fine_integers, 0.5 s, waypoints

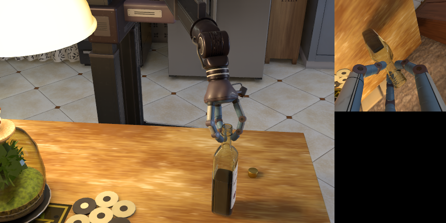R 438 -952 253, 21 -51 -83, 31 -77 55, 22, tips 0 -18 145, 17 10 146, -17 9 145. Camera 473 -1832 867, -18 83 -52, 98 20 -2
43806,-95245,25292,25149,4902,1557,2237,0,-1810,14538,1747,951,14592,-1715,941,14550

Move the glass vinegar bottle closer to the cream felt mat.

43826,-95227,28301,25116,4894,1567,753,0,228,13390,-1066,-528,12683,985,-287,12838
